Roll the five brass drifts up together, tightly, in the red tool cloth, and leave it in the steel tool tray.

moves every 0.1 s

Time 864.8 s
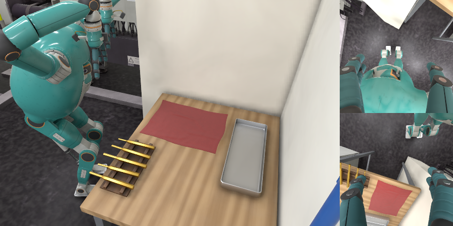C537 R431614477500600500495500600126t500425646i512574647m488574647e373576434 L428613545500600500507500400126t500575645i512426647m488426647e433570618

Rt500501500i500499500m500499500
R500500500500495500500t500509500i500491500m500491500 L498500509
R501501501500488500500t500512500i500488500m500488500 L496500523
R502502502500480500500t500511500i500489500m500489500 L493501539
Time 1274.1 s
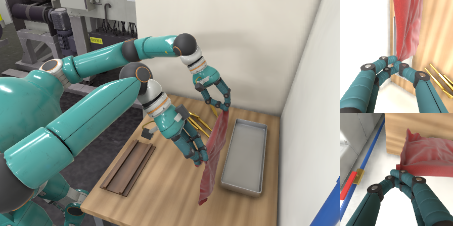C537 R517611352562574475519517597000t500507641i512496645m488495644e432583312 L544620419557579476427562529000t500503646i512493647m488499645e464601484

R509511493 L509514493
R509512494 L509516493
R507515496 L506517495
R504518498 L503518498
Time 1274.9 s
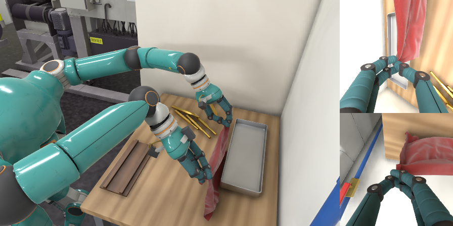C537 R520624350561575475519516597000t500507641i512496645m488495644e433588309 L547634416556579477426561530000t500503646i512493647m488499645e466608483

R486517506502500505500 L488510506502500505500
R486517506502500504500 L487510506501500505500
R486517505502500504500 L486510505501500505500
R486517505502500505500 L487510506502500505500
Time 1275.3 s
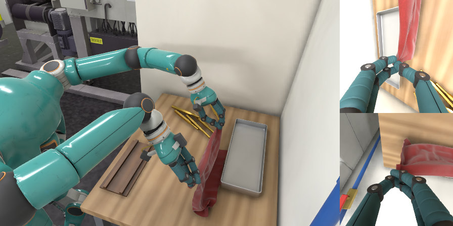C537 R513632353556580478518515597000t500507641i512496645m488495644e433590308 L541639419550584479422554531000t500503646i512493647m488499645e465609486

R485516506502500505500 L487510506502500504500
R485516507502500505500e500501499 L486510506502500505500
R485516507502500506500e499499499 L486509507502500506500
R485516507502500506500 L487507506502500506500
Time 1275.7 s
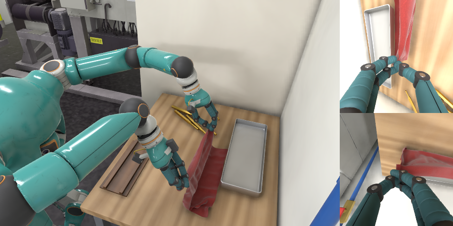C537 R507639355550584480517513598000t500507641i512496645m488495644e433591307 L536643421545588481419548533000t500502646i512493647m488499645e465609489

R485515507502500506500 L487506505503500507500
R484515507503500506500 L487505506503500508500
R484514507503500506500 L486504506503500508500
R484513507502500506500 L486504506503500507500
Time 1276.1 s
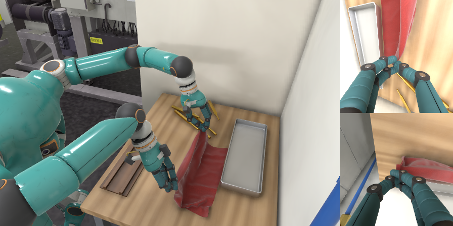C537 R500646358542589483516511598000t500507641i512495645m488495644e433592306 L529646424535593485414538535000t500502646i512493647m488499645e465609490

R484513507502500507500 L487503506503500508500
R483514508503500507500 L487504506503500508500
R484514508503500506500 L486504505504500508500
R484514508503500506500 L486504506504500508500
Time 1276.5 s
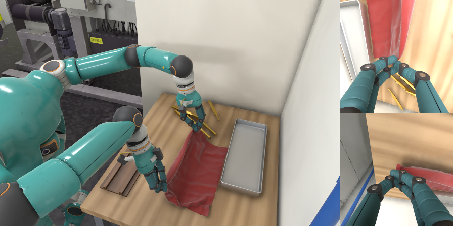C537 R492652362533594487515509598000t500507641i512495645m488495644e433594306 L522648427522597491410524536000t500502645i512493647m488499645e465609490

R483514508503500507500 L487503506503500508500
R484513507503500507500 L487504506503500508500
R484512507502500506500 L486504506503500508500
R485510507502500505500 L487503505503500507500
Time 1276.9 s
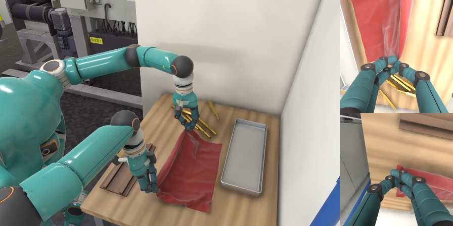C537 R484658365523597490515506599000t500507641i512495645m488495644e434596305 L516650430511599495408512537000t500502645i512493647m488499645e465609490

R487506506502500504500 L490502504503500507500
R490503504501500503500 L492502503502500506500
R495502502501500502500
R498501501
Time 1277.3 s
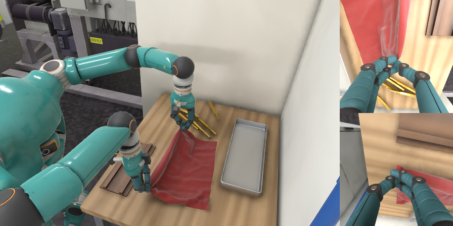C537 R480660367519598492514505599000t500507641i512495644m488495644e434597305 L512650431503600498407504538000t500502645i512493647m488499645e465609489

hold
hold
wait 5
R501503500e499497500 L500507500
R501506500 L501515500501500501500
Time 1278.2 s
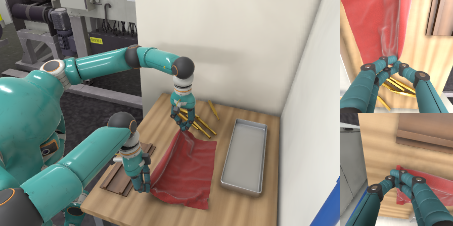C537 R480661367519598493514505599000t500507641i512495644m488495644e434597305 L512651431503600498407504538000t500502645i512493647m488499645e465610489

R502508499 L502519500
R503509498 L504520499500500501500
R504508498 L505517499500500501500
R505507498500500501500 L506513498
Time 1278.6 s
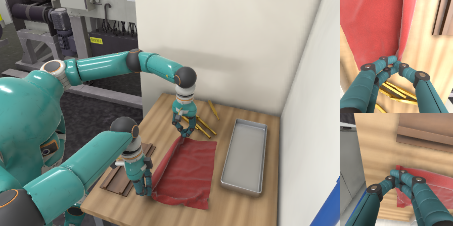C537 R481664367519598493514505599000t500507641i512495644m488495644e435598305 L514660431501600499407502538000t500502645i512493647m488499645e466614488

R506507498 L507512497
R507507497500500501500 L508512497500500501500
R507507497501500501500 L508511497
R506506498501500501500 L507511497
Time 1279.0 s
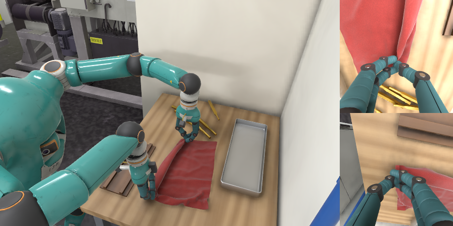C537 R483667366517598493514505599000t500507641i512495644m488495644e436600305 L517664430500600499407501538000t500502645i512493647m488499645e467616484

R502506499 L504511499
R498506501 L501510500
R495504502 L498506501
R492501503 L496502501
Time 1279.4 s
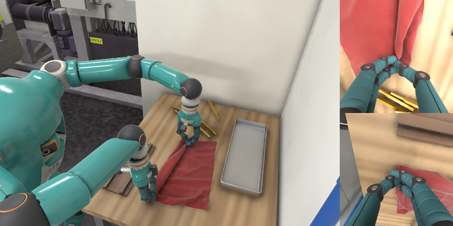C537 R483670366516598494514504599000t500507641i512495644m488495644e436601305 L518669430500600499407501538000t500502645i512493647m488499645e467618484

R491500504 L496500502
R492500504 L495500502
R492500504500500501500 L495500502
R491500503 L496500502
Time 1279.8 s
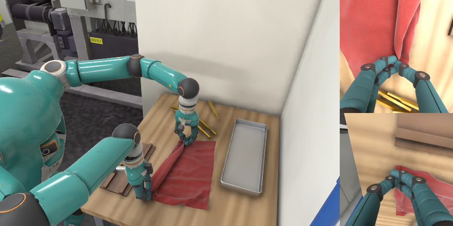C537 R479670368516598494514504599000t500507641i512495644m488495644e436601305 L516669430501600499407501538000t500502645i512493647m488499645e467618486

R491500503 L496501502501500501500
R493500503 L496501501
R496500502 L497500500
hold
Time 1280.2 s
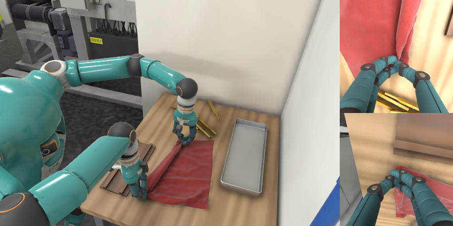C537 R476670369516599494514504599000t500507641i512495644m488495644e436601305 L514669431500600500407500538000t500502645i512493647m488499645e466618487

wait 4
Li500521490m500514492
Lt500489492i500510494m500504496
Lt500513499i500490499m500484501
Lt500529500i500482499m500470501
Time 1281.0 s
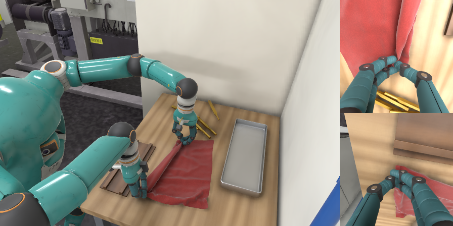C537 R476670369516599494514504599000t500507641i512495644m488495644e436601305 L514669431500600500407500538000t500506644i512490646m488494645e466618487

Lt500529501i500473500m500470502
Lt500524501m500478501
Lt500511500i500488500m500490500
Lt500504500
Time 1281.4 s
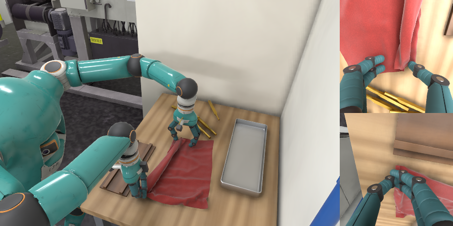C537 R476670369516599494514504599000t500507641i512495644m488495644e436601305 L514669431500600500407500538050t500534645i512467646m488467646e466618487

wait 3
L500499500
L500498500
L500493500
L500489500
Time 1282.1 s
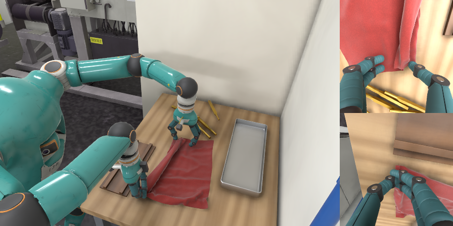C537 R476670369516599494514504599000t500507641i512495644m488495644e436601305 L514668431500600500407500538050t500534646i512467646m488467646e466618487

L500486500
L500486500
L499487499
L499489497
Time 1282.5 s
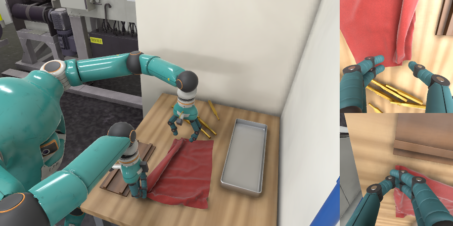C537 R476670369516599494514504599000t500507641i512495644m488495644e436601305 L514662431500600500407500538050t500534646i512467646m488467646e466615487

L500493498
L500498499
hold
hold
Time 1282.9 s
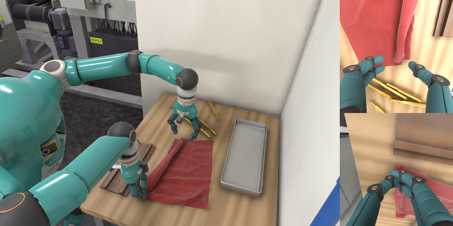C537 R476670369516599494514504599000t500507641i512495644m488495644e436601305 L514660430500600500407500538050t500534646i512467646m488467646e466614486

L499505494
L497510489
L497512489
L498512492
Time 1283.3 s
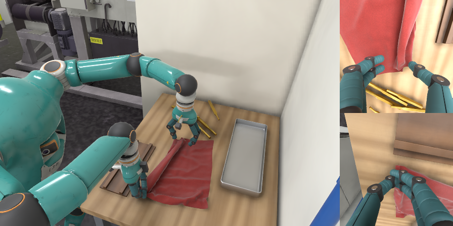C537 R476670369516599494514504599000t500507641i512495644m488495644e436601305 L513664426500600500407500538050t500534646i512467646m488467646e467615484

L499512495
L500512498
L500510499
L500508499
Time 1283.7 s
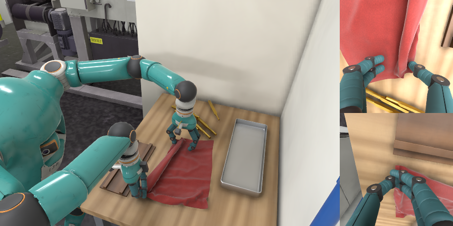C537 R476670369516599494514504599000t500507641i512495644m488495644e436601305 L513669425500600500407500538050t500534646i512467646m488467646e467618483

L500505500
hold
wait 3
L500500500
L500502500
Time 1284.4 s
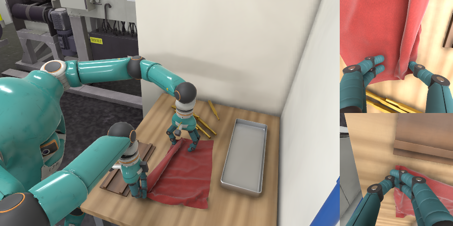C537 R476670369516599494514504599000t500507641i512495644m488495644e436601305 L513670425500600500407500538050t500534646i512467646m488467646e467619483

L500504500
L500504500
L500504500
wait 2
Lt500507500i500494500m500493500
Lt500517500i500483500m500483500
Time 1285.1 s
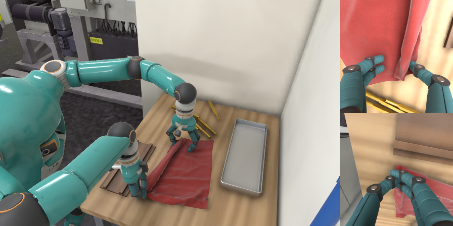C537 R476670369516599494514504599000t500507641i512495644m488495644e436601305 L513670425500600500407500538051t500535645i512466646m488466646e467619483

L499503500t500529499i500471499m500471499
L499503500t500537497i500462497m500461497
Lt500541492i500457493m500457493
Lt500525495i500467491m500466491
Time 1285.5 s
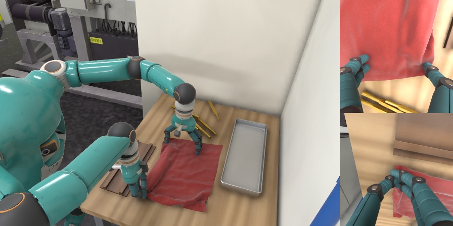C537 R476670369516599494514504599000t500507641i512495644m488495644e436601305 L512671425500600500407500538126t500572643i512428645m488427645e467619484

L500502500t500510498i500494500m500493500
L500501500t500496503i500510505m500510505
L500502500t500492505i500514507m500515507
L500503500t500491505
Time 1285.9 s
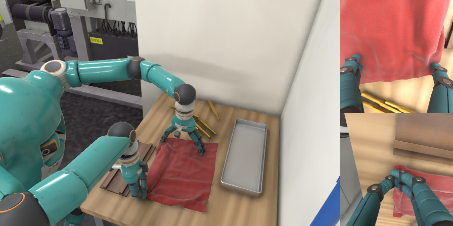C537 R476670369516599494514504599000t500507641i512495644m488495644e436601305 L513671425500600500407500538126t500581642i512421644m488421645e467619484

Lt500491504i500508503m500507502
Lt500490504i500508502m500506502
Lt500490504i500508502m500506502
L500504500t500490503
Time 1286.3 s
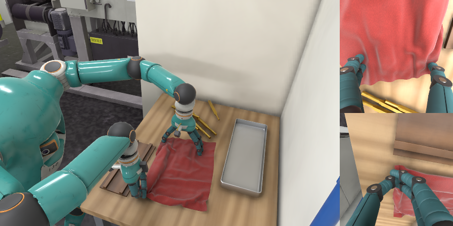C537 R476670369516599494514504599000t500507641i512495644m488495644e436601305 L512671425500600500407500538126t500577644i512425646m488426646e467619483

Li500505502
L500504501t500492502m500504501
hold
L500503501m500503501
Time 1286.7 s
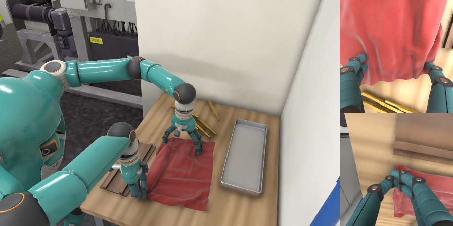C537 R476670369516599494514504599000t500507641i512495644m488495644e436601305 L512670425500600500407500538126t500572646i512428647m488429647e467619483

Lt500496502
Lm500501501
Lt500498501i500502501
Lm500499500
Lt500499501i500501501
L500503501
Lt500500501i500501500m500499499
Lt500501500i500500499m500499499
L499504501i500499499m500498499
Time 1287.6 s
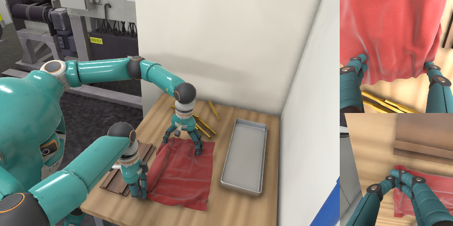C537 R476670369516599494514504599000t500507641i512495644m488495644e436601305 L512670425499600500407499538126t500572647i512429647m488428647e467619484

Lt500501499
Lt500501499i500499500m500499500
Lt500501499i500499500
Lt500501499
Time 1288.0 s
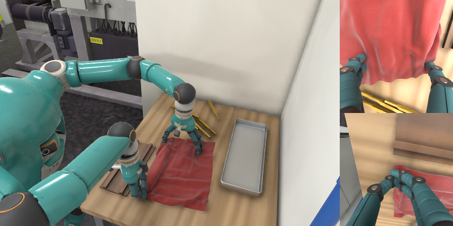C537 R476670369516599494514504599000t500507641i512495644m488495644e436601305 L512670425500600500407500538126t500574645i512427646m488427646e467619484

Lt500501500
Lt500501500
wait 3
L501503499
L504503498
L506503497
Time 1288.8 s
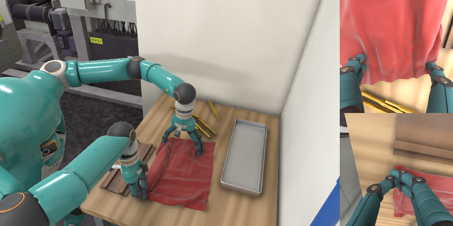C537 R476670369516599494514504599000t500507641i512495644m488495644e436601305 L513671425500600500407500538126t500576645i512427646m488427647e467619483

L508502496t500498501
L509503495t500497501
L509503495
L509503495t500496501
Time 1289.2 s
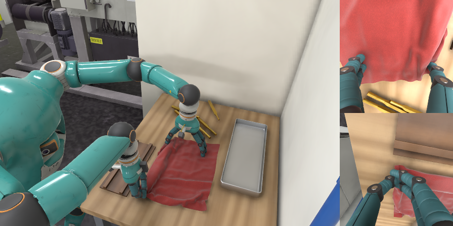C537 R476670369516599494514504599000t500507641i512495644m488495644e436601305 L516671423500600500407500538126t500576645i512427646m488427647e468619479

L508503496
L506503497t500497502
L504503498t500497502
hold
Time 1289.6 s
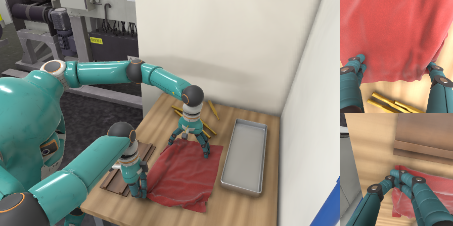C537 R476670369516599494514504599000t500507641i512495644m488495644e436601305 L519670422500600500407500538126t500575645i512427647m488427647e468619475

L501503499m500501501
hold
Lt500496501
Lt500495501m500501500
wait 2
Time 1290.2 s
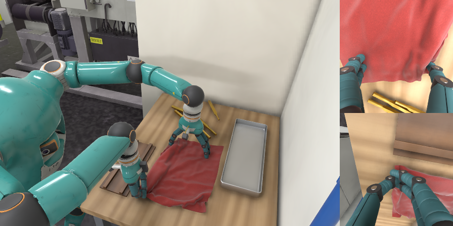C537 R476670369516599494514504599000t500507641i512495644m488495644e436601305 L519670421500600500407500538126t500573645i512427647m488427647e468619475

Li500500501
Ri500488492m500488493 L501501500t500493501i500505501m500505500
Rt500501499i500499497m500499498 L501495500t500487500i500512500m500512500
Rt500483504i500512501m500512501 L500488500
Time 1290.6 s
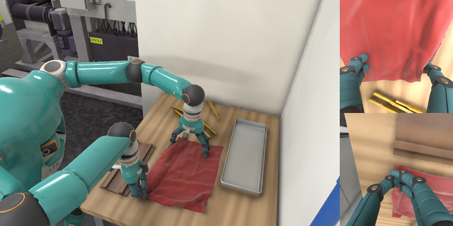C537 R476670369516599494514504599000t500507641i512496644m488497644e436601305 L519669421499600500407499538112t500564646i512435648m488435647e468618475

Rt500471505i500525503m500527503 L499481501t500492499i500509499m500511499
Rt500468506i500525503m500523503 L499479502t500495499i500510499m500511499
Rt500463507i500529504 L497479505t500495500i500511500m500511500
R500500500t500443512i500505504m500503504 L494481509t500495500i500511500m500513500
